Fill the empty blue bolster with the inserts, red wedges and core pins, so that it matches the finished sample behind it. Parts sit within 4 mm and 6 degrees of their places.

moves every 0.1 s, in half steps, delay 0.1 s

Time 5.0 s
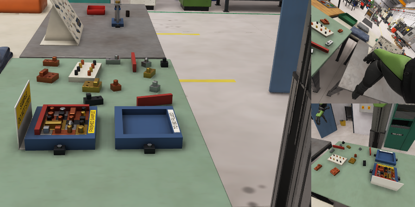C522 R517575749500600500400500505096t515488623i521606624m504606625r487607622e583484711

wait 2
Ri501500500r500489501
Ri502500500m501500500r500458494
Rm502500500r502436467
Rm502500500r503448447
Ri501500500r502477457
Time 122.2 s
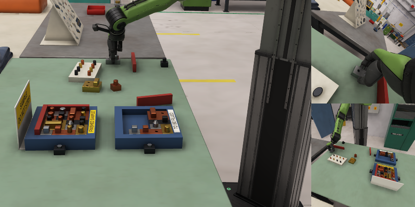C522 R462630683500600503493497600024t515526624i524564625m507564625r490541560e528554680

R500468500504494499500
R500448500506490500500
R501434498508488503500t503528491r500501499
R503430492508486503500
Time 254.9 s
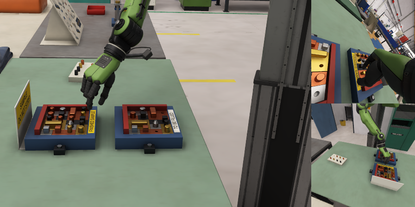C522 R460616533479598505446492416020t515522624i515572626m506543574r490540566e503522603

R427500572507520505500
R434500578509518505500
R440502583509518503500
R447502587509518503500
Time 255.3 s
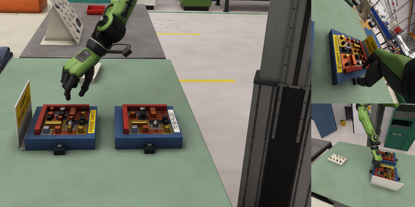C522 R444617550477596513434495425020t515522624i515572626m506543574r490540566e500518602

R454500592509518503500
R462498595510518502500
R470500600510518502500
R478500603509518499500
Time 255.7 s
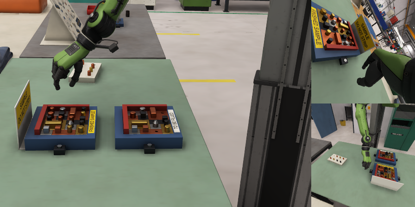C522 R433617570478595523425498434020t515522624i515572626m506543574r490540566e500515603

R487500602507516498500
R494498604510516497500
R502498605508516496500
R509498603505516493500
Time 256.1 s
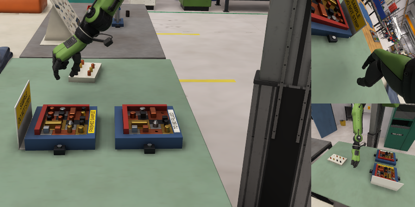C522 R430617593483593531417503444020t515522624i515572626m506543574r490540566e501513606

R518498602503516492500
R525496602501518492500
R532494599495522490500
R540494595490526486500
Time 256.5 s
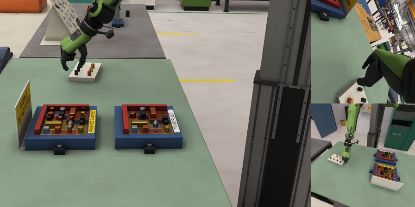C522 R433616616492593535411509455020t515522624i515572626m506543574r490540566e503511610

R545494587482530485500
R548496573478534486500
R533504556487538500500
R513514541500542513500
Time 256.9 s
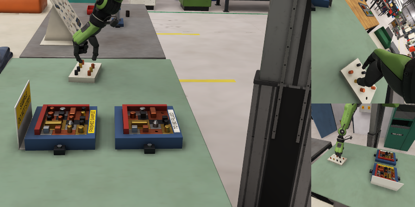C522 R444616635509597523404515475020t515522624i515572626m506543574r490540566e508511616

R504518518506536519500
R502516505509524516500
R501512498507514511500
R501508498504508508500
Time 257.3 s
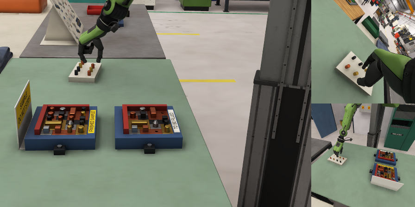C522 R445619640504597522400504500020t515522624i515572626m506543574r490540566e510513618

hold
hold
hold
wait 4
R499508497t500505500i500494500
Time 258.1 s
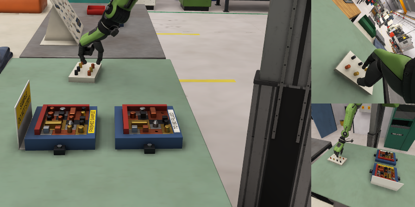C522 R445620640502597524400501504020t515522624i515572626m506543574r490540566e511515618

R498518495499496502500
R499522496t500505500i500494500
R501520498500496500500t500504500i500494500
R500516500502496501500t500504500i500494500
